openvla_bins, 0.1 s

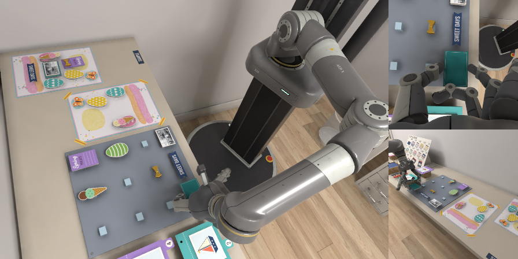R -4 193 808, -36 5 93, 89 -26 36, 54, tips 0 -33 175, 30 126 155, 0 44 178, -30 -25 119. Camera 1631, 18 -58 -80

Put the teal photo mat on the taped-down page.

124 118 125 128 128 128 65 128 128 128 128 128 128 128 128 128 128 128 128
